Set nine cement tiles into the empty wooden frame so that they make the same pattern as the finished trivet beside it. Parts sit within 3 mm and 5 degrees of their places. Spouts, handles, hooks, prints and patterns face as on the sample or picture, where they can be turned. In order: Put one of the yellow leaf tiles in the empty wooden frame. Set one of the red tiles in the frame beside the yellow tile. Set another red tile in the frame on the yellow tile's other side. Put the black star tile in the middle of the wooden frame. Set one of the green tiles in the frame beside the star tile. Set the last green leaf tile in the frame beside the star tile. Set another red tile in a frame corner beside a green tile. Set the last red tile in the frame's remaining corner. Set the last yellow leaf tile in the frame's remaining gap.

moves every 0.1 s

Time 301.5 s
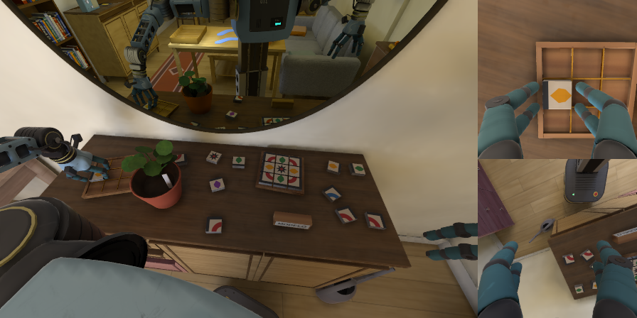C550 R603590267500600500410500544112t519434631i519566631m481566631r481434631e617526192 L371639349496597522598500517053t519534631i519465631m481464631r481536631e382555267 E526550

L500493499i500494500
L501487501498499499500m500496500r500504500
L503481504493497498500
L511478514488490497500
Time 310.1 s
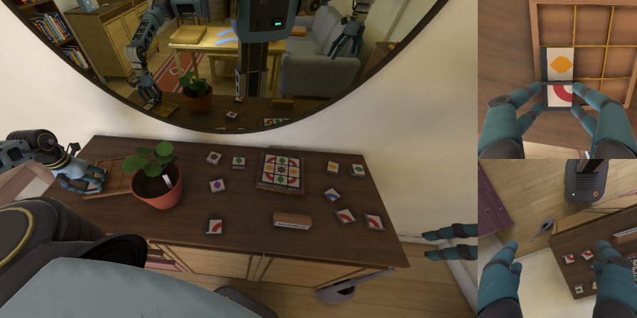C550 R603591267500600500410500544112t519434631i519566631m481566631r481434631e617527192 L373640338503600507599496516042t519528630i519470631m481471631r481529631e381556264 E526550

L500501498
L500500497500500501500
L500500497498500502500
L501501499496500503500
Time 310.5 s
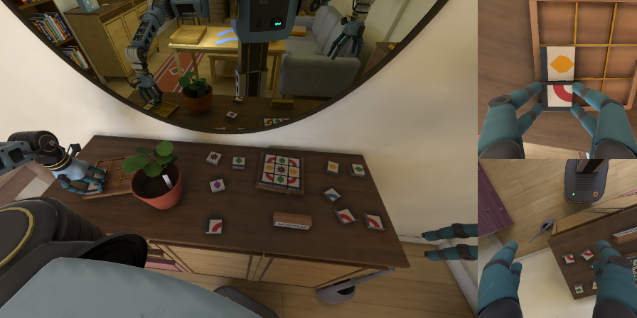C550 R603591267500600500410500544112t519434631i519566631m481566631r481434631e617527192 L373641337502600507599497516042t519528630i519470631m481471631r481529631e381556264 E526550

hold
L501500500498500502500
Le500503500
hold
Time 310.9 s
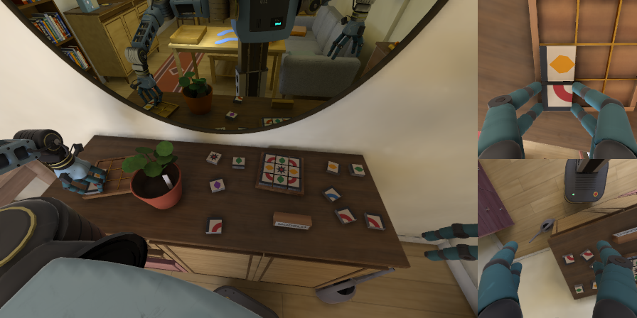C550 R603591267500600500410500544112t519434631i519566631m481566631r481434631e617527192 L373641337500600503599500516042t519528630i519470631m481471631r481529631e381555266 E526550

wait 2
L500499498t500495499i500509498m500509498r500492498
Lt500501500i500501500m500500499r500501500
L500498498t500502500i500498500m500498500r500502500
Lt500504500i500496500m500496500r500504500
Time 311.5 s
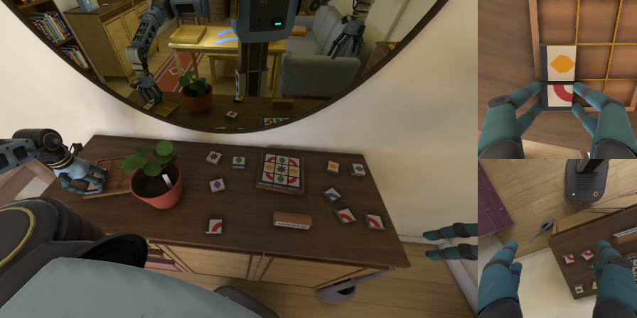C550 R603591267500600500410500544112t519434631i519566631m481566631r481434631e617527192 L373641337500600504599500517045t519530631i519469631m481469631r481531631e381555265 E526550

Lt500504500i500496500m500496500r500504500
hold
L500499499
Lt500501500
L500499499r500501500
hold
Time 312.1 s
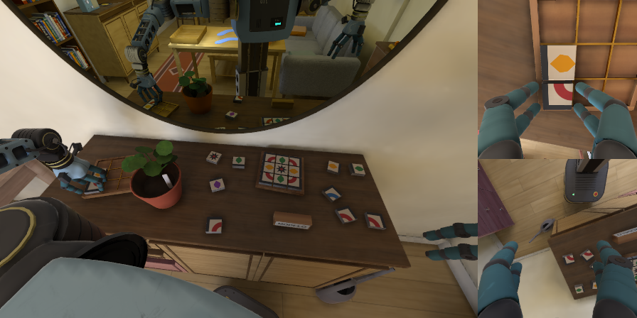C550 R603591267500600500410500544112t519434631i519566631m481566631r481434631e617527192 L373640337500600504599500517053t519534631i519465631m481465631r481534631e381555265 E526550

L501495499t500506500i500494500m500494500r500506500
L503489501
L511481507
L524472516499499500500
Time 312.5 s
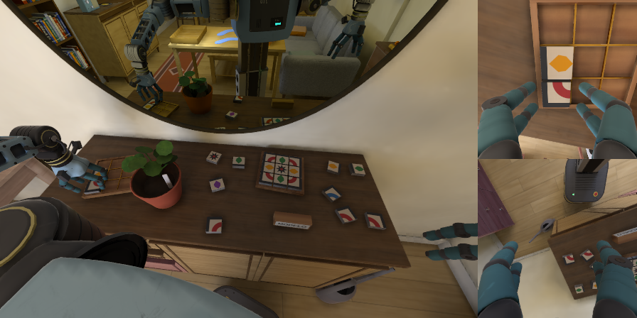C550 R603591267500600500410500544112t519434631i519566631m481566631r481434631e617527192 L374637338500600504599500517063t519539631i519460631m481461631r481539631e381555265 E526550

L539467525498500500500
L552464534498500500500e504501529
L562465540498501500500
L567466542498502500500
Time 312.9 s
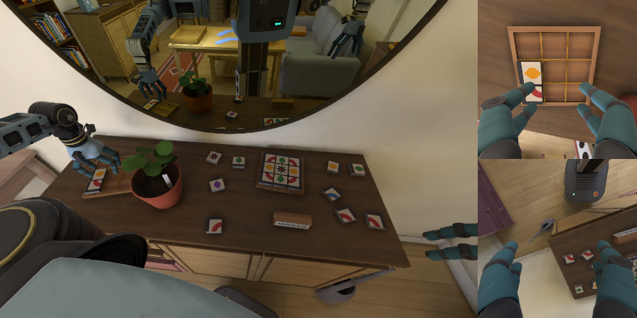C550 R603591267500600500410500544112t519434631i519566631m481566631r481434631e617527192 L388627348500600502599500517064t519540631i519460631m481460631r481540631e382554273 E526550

L570469541498503500500
L573472538499505499500
L576475533500508499500
L580479527500511499500
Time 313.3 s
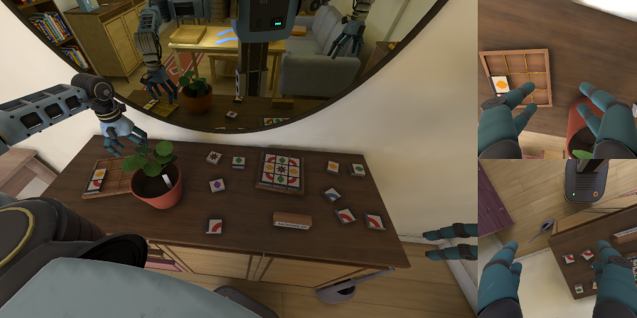C550 R603591267500600500410500544112t519434631i519566631m481566631r481434631e617527192 L412617361500600500599500512064t519540631i519460631m481460631r481540631e387554289 E526550

L583484519501514500500
L585490509501517500500
L586497498500519500500
L585503487500520499500
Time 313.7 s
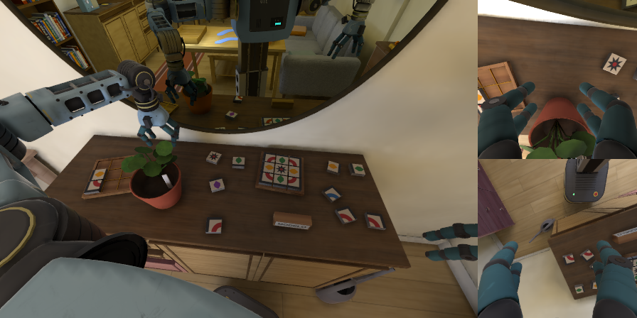C550 R603591267500600500410500544112t519434631i519566631m481566631r481434631e617527192 L439614366499600500600501494064t519540631i519460631m481460631r481540631e396554303 E526550

L582510476500519499500e526501530
L578515466500516499500e524502525
L571519455e522502521
L562523445500503499500e518505516
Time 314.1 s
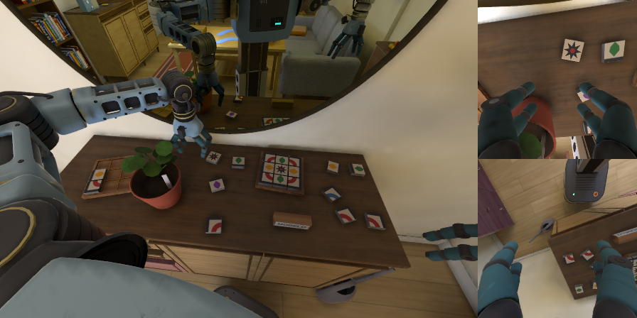C550 R603591267500600500410500544112t519434631i519566631m481566631r481434631e617527192 L465618357499600500597501476064t519540631i519460631m481460631r481540631e404554312 E526550

L549525434500497499500e514506511
L537524425500492499500
L524521419500488499500
L514518415499486499500
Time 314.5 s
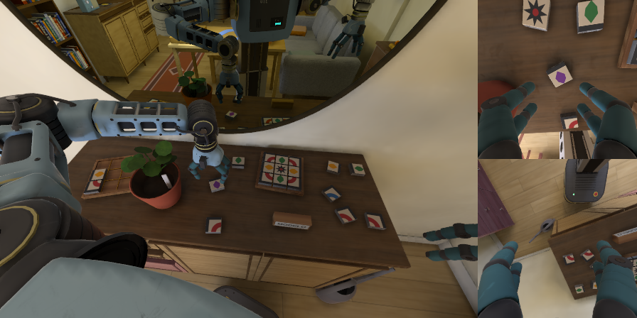C550 R603591267500600500410500544112t519434631i519566631m481566631r481434631e616527192 L479625335499600501598501482064t519540631i519460631m481460631r481540631e407556315 E526550

L506517417499485499500
L501518423499486499500
L499518438499489499500
L498518458499492499500
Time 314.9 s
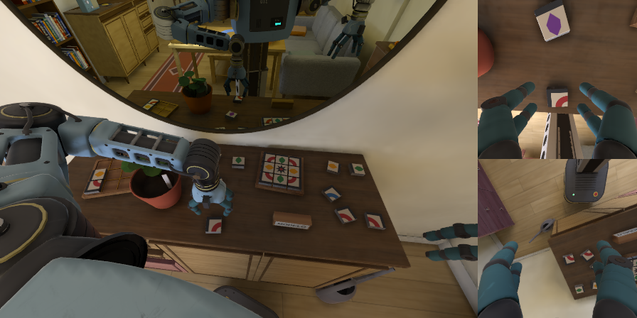C550 R603591267500600500410500544112t519434631i519566631m481566631r481434631e617527192 L481631310499600501600501497064t519540631i519460631m481460631r481540631e407560315 E526550

L498514476
hold
hold
L499501498
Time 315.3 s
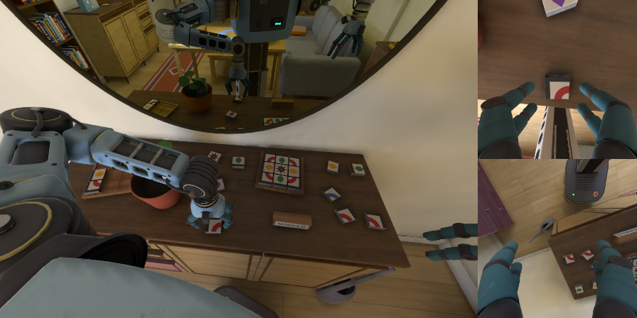C550 R603591267500600500410500544112t519434631i519566631m481566631r481434631e617527192 L481635304500600501600500500064t519540631i519460631m481460631r481540631e408562315 E526550

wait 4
L499500500
hold
hold
L499500499
hold
L499500499
hold
L499502499t500494500i500505500m500505500r500495500
L499510499e503501502
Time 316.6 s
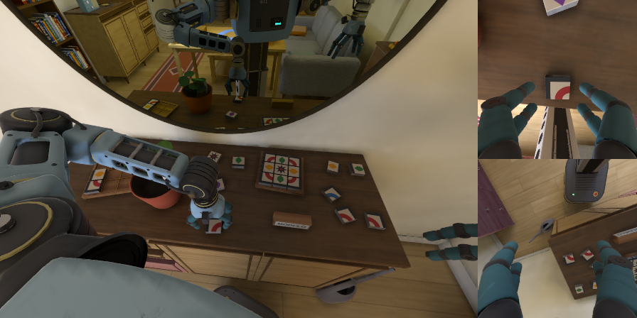C550 R603591267500600500410500544112t519434631i519566631m481566631r481434631e617527192 L481635304500600500600500501062t519539631i519460631m481460631r481539631e407562314 E526550

L499519499t500494500i500505500m500505500r500495500e505504503
L500523499t500495500i500505500m500505500r500495500
L500521499t500495500i500505500m500505500r500495500
L500514499t500495500i500505500m500505500r500495500
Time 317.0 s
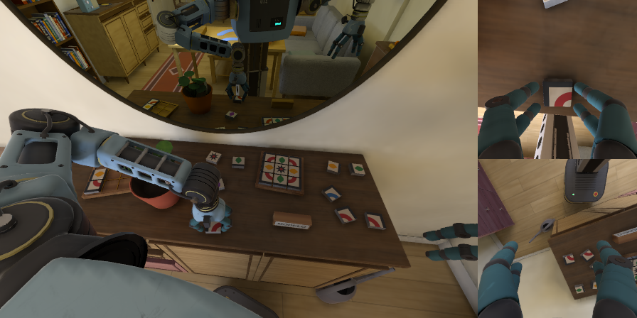C550 R603591267500600500410500544112t519434631i519566631m481566631r481434631e617527192 L481642304500600500600500501049t519531631i519466631m481467631r481533631e409564315 E526550

L499507499t500496500i500505500m500505500r500495500
Lt500496500i500505500m500505500r500495500
Lt500501500i500499500m500499500r500495500
Lt500497499i500505499m500505499r500495499
Lt500492499i500512498m500512498r500489498
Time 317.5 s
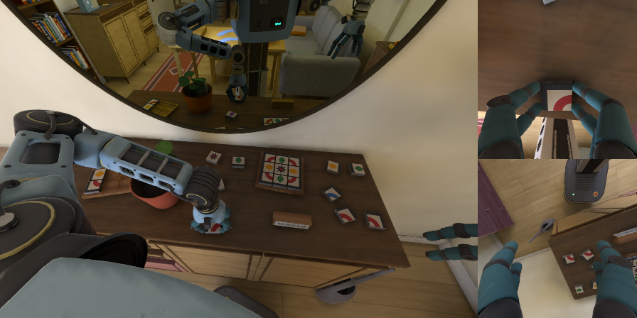C550 R603591267500600500410500544112t519434631i519566631m481566631r481434631e616527192 L481643304500600501600500501043t519528630i519469631m481469631r481529631e409564316 E526550

Lt500489498i500518496m500518496r500484496
Lr500484496
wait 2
L499494502
L500486506
L500474519
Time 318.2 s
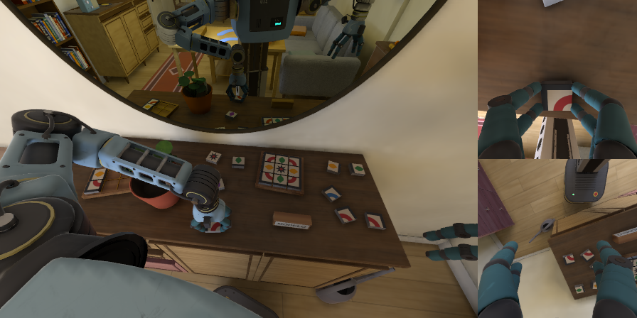C550 R603591267500600500410500544112t519434631i519566631m481566631r481434631e617527192 L481642305500600500600500500042t519528631i519470631m481470631r481528631e409564315 E526550

L501464533499499500500
L500458550
L499457563499498499500
L495461573499496499500
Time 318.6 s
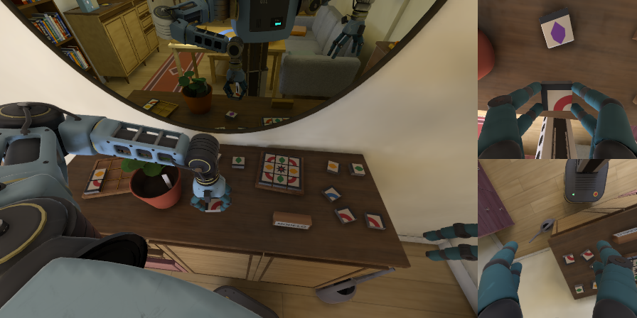C550 R603591267500600500410500544112t519434631i519566631m481566631r481434631e617527192 L481630319500600499600500502042t519528631i519470631m481470631r481528631e406559314 E526550

L490468578500494499500
L482478580500491499500
L474488579500489499500e504493504
L461498575499487499500
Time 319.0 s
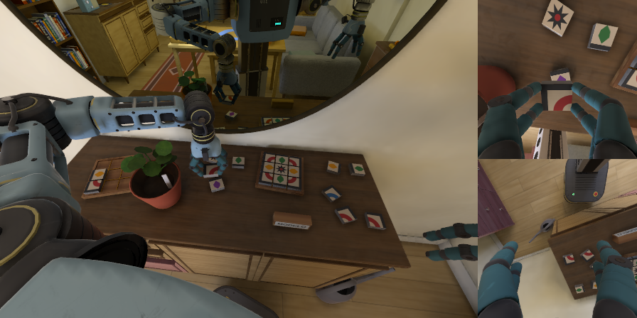C550 R603591267500600500410500544112t519434631i519566631m481566631r481434631e617527192 L477622345501600498599499510042t519528631i519470631m481470631r481528631e407556314 E526550

L450504568500485499500
L437508555500485499500
L426509542500485500500
L418507526500487500500
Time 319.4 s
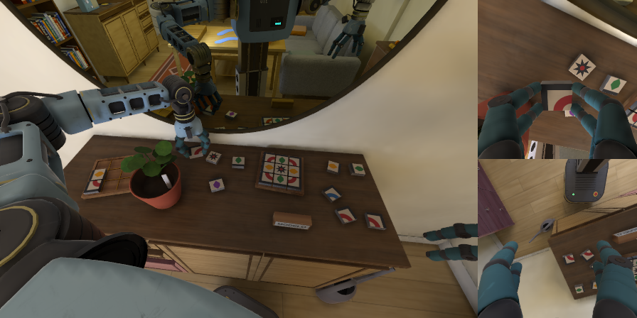C550 R603591267500600500410500544112t519434631i519566631m481566631r481434631e616527191 L459623365504600496596497526042t519528631i519470631m481470631r481528631e404555312 E526550

L414506515500489501500
L412505505499491501500
L412505498499493500500
L412506493499495500500
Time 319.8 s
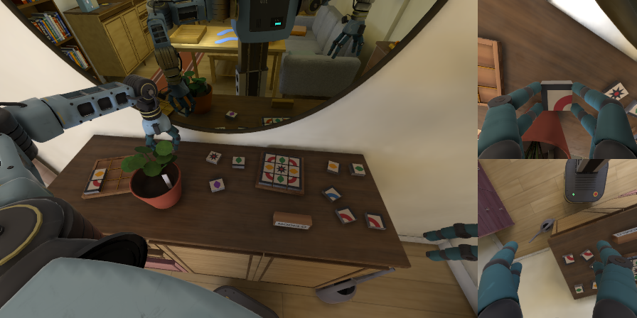C550 R603590267500600500410500544112t519434631i519566631m481566631r481434631e617527192 L431625369505600495593497537042t519528631i519470631m481470631r481528631e396555303 E526550

L412507491
L412508489499501500500
L413508488500505500500
L413508488500509500500
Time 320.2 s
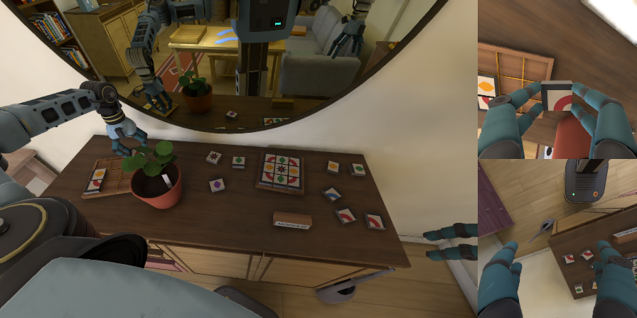C550 R603590267500600500410500544112t519434631i519566631m481566631r481434631e617527192 L402628366506600494593497537042t519528631i519470631m481470631r481528631e390555295 E526550

L415508489501512500500
L421509491501515500500
L431511492501515500500
L451514495501512501500
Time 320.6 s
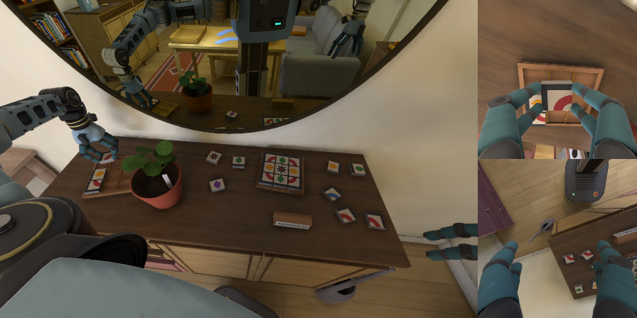C550 R603590267500600500410500544112t519434631i519566631m481566631r481434631e617527192 L376631363507600494597495523042t519528631i519470631m481470631r481528631e390555295 E526550

L470515496501508501500
L487511498
L495506498
hold
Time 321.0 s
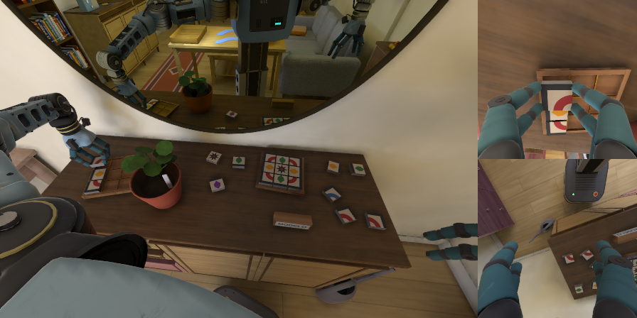C550 R603590267500600500410500544112t519434631i519566631m481566631r481434631e617527192 L368635363506600494599495516042t519528631i519470631m481470631r481528631e392557298 E526550

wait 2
L501499499
hold
L502498499
L503498499
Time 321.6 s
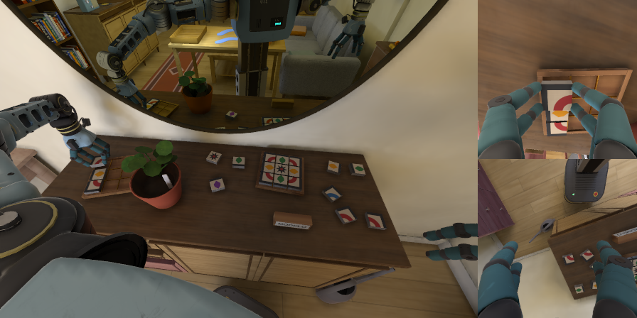C550 R603590267500600500410500544112t519434631i519566631m481566631r481434631e617527192 L368635363505600494599496516042t519528631i519470631m481470631r481528631e392557298 E526550

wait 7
L500499498
hold
hold
L500504498
L500510498
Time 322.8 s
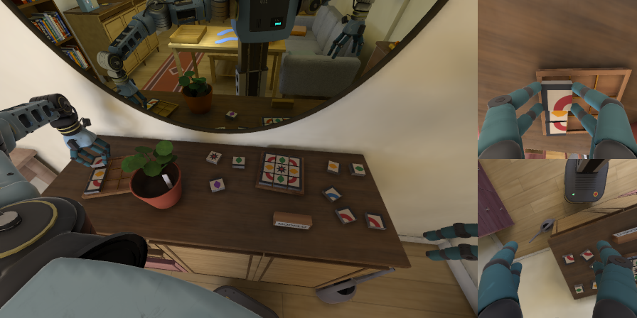C550 R603590267500600500410500544112t519434631i519566631m481566631r481434631e617527192 L369636363505600495599496516042t519528631i519470631m481470631r481528631e392557298 E526550

L500512498
L500510499
L500507499
hold
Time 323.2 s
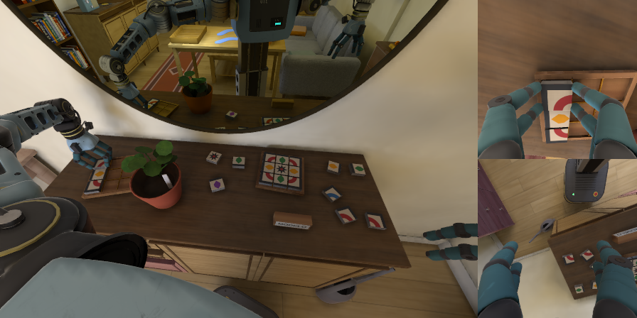C550 R603590267500600500410500544112t519434631i519566631m481566631r481434631e617527192 L368640362506600494599495516042t519528631i519470631m481470631r481528631e393558299 E526550

L500501499
L499500500
L500500500501500503500
L501501499503500504500
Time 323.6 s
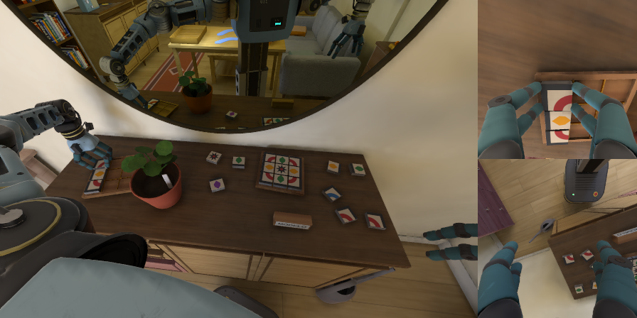C550 R603591267500600500410500544112t519434631i519566631m481566631r481434631e617527192 L368640363505600495599496516042t519528631i519470631m481470631r481529631e393558300 E526550

L502500499503500504500
hold
hold
L500499498
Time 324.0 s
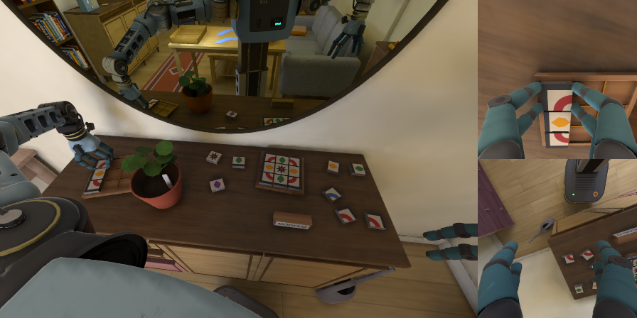C550 R603590267500600500410500544112t519434631i519566631m481566631r481434631e617527192 L368641363501600497599499516042t519528631i519470631m481470631r481528631e392557297 E526550

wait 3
Lt500492498i500512497m500512497r500488497
L500498499t500497499i500504499m500504499r500496499
Lt500501500i500499500m500499500r500501500
L500497500t500503500i500497500m500497500r500503500
Lt500505500i500496500m500496500r500505500
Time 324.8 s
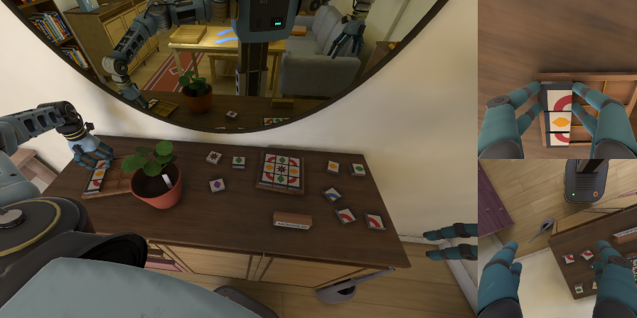C550 R603590267500600500410500544112t519434631i519566631m481566631r481434631e617527192 L368640363501600497599499516046t519530631i519468631m481468631r481530631e392557297 E526550

hold
Lt500503500i500499500
Lt500502500r500502500
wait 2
L501495498t500506500i500494500m500494500r500506500
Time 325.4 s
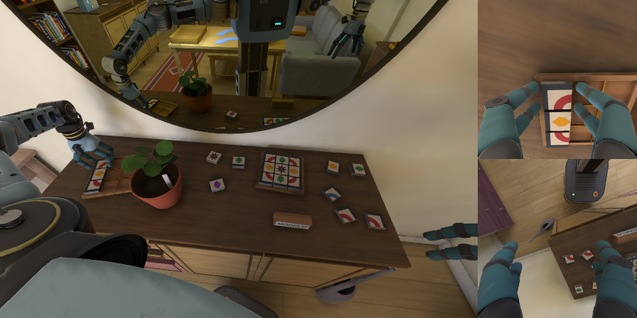C550 R603590267500600500410500544112t519434631i519566631m481566631r481434631e617527192 L368640363501600497599499516053t519534630i519465631m481465631r481534631e392557297 E526550

L501489498
L503477499501498501500
L509467502501494501500
L523459507502484501500
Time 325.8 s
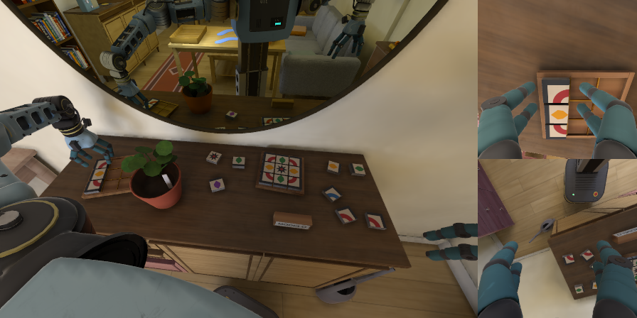C550 R603590267500600500410500544112t519434631i519566631m481566631r481434631e617527192 L369634363501600498598500519063t519540630i519460631m481460631r481540631e390555295 E526550

L539455512502473501500
L557459517502460501500
L571466519501450501500
L582477519500443500500
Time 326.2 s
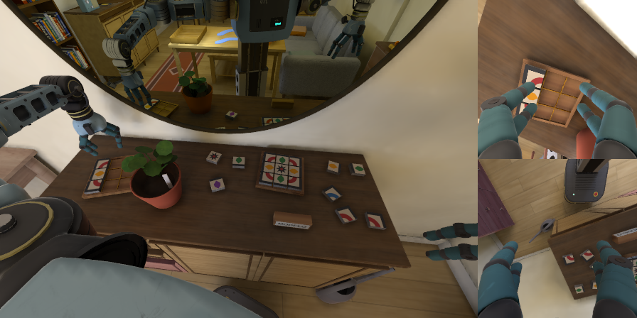C550 R603590267500600500410500544112t519434631i519566631m481566631r481434631e617526192 L385621369500600500584500554064t519540630i519460631m481460631r481540631e389553293 E526550

L587486517500439500500
L590493513500437499500
L591497508500436499500
L592499504500436499500
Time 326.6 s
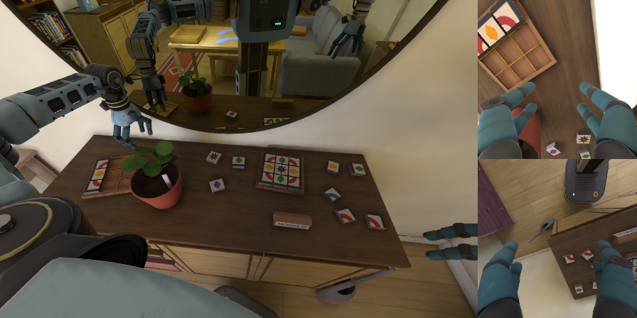C550 R603591267500600500410500544112t519434631i519566631m481566631r481434631e617527192 L413618374499600500530500595064t519540630i519460631m481460631r481540631e393555300 E526550

L592499500500437499500e523505530
L592499498500437500500e528505531
L591499497500437500500e533504533
L590503496500437499500e538506534
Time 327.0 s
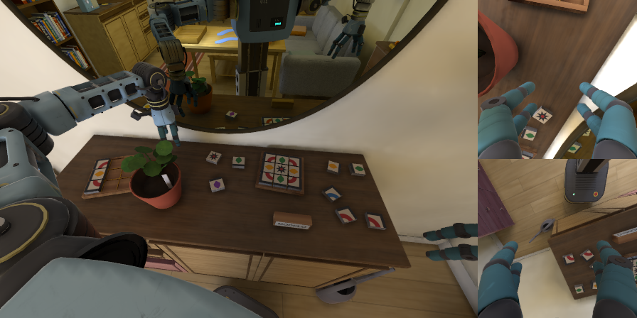C550 R603591267500600500410500544112t519434631i519566631m481566631r481434631e617527192 L443618374499600500460500592064t519540630i519460631m481460631r481540631e402557310 E526550

L587508495500439499500e542508533
L576518495500447499500e540508528
L562526495500457499500e538512523
L541533497501471499500e528513515
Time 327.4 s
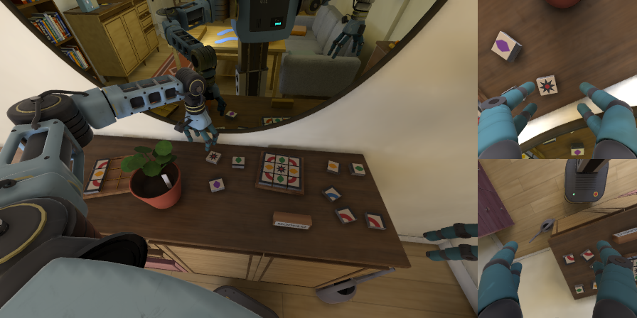C550 R603590267500600500410500544112t519434631i519566631m481566631r481434631e616527192 L469623373499600499415500552064t519540630i519460631m481460631r481540631e415559320 E526550

L522535499501483499500
L509531500
L502522500
L500513499
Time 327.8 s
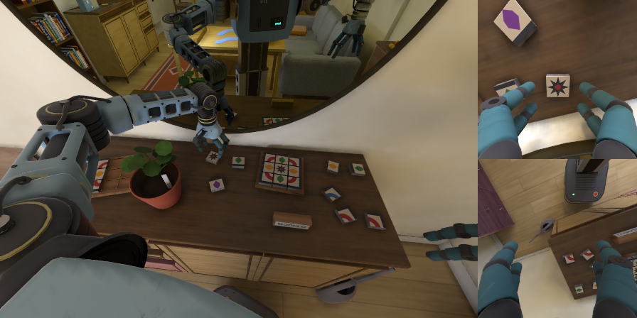C550 R603590267500600500410500544112t519434631i519566631m481566631r481434631e617527191 L475633373500600500408500539064t519540630i519460631m481460631r481540631e420563322 E526550

L499505499500500500500
hold
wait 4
L499500500
hold
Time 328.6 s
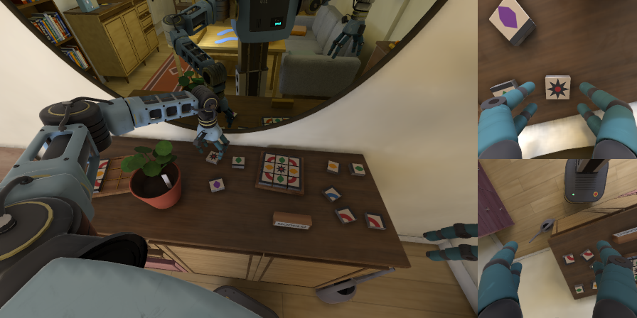C550 R603591267500600500410500544112t519434631i519566631m481566631r481434631e617527192 L475635373500600500408500539064t519540630i519460631m481460631r481540631e420563322 E526550

hold
L499500499
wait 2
L499509499t500494500i500506500m500505500r500495500
L500519499
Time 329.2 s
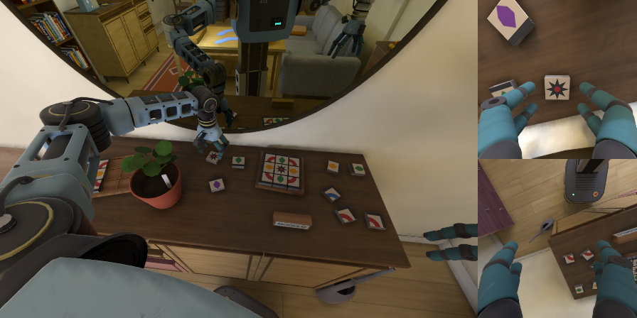C550 R603590267500600500410500544112t519434631i519566631m481566631r481434631e617527192 L475635373500600500408500539062t519539630i519461631m481460631r481539631e420564322 E526550

L500524499t500494500m500505500r500495500
L500522500t500495500i500505500m500505500r500495500
L500514499t500495500i500505500m500505500r500495500
L499507499t500496500i500505500m500505500r500495500
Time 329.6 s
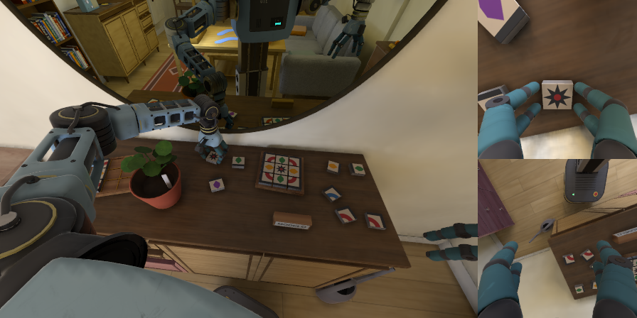C550 R603591267500600500410500544112t519434631i519566631m481566631r481434631e616527191 L475643373500600499408500539048t519531630i519467631m481467631r481533631e422566322 E526550

Lt500496500i500505500m500505500r500495500
Lt500501500i500500501m500505500r500495500
Li500499500m500500501r500499500
Lt500496500i500507499m500505499r500494499
Lt500491499i500513498m500512498r500487498
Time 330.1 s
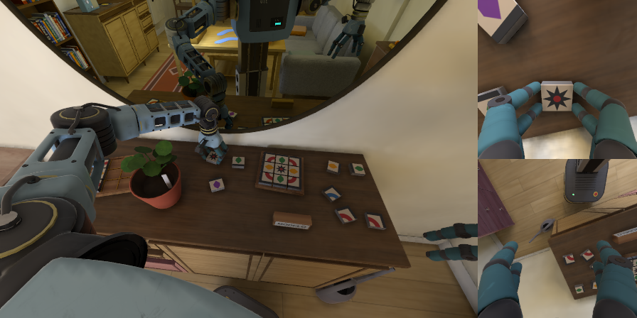C550 R603591267500600500410500544112t519434631i519566631m481566631r481434631e616527192 L475643373500600500408500539044t519529631i519469631m481470631r481530631e422567322 E526550

Lt500488498i500518496m500518496r500482496
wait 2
L500494499
L499487499
L497473499500499500500
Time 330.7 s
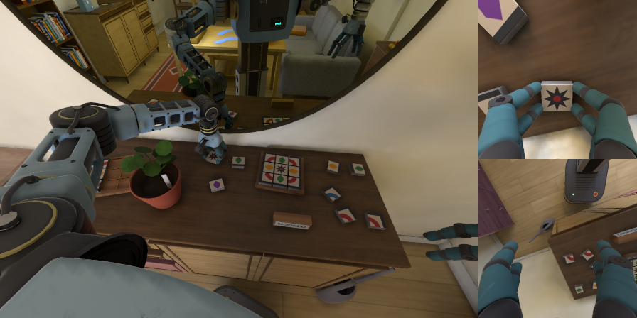C550 R603591267500600500410500544112t519434631i519566631m481566631r481434631e616527192 L475642373500600500408500539042t519528631i519470631m481470631r481529631e421566322 E526550

L492459500500498500500
L481445500501496501500
L467437500501494502500
L452436500501492503500
